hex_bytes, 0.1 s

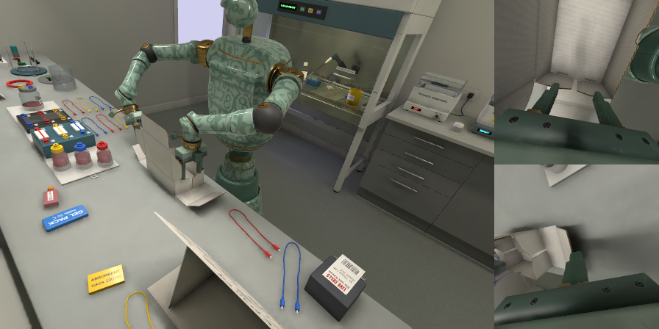R -419 639 1083, 34 87 -36, -63 49 60, 0. L -140 621 834, -1 100 -1, 69 1 72, 65. Base. Camera 705, 7 55 83, 99 -13 0

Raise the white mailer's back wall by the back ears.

7FE80B830800800800FF4800800800800800800689800800800
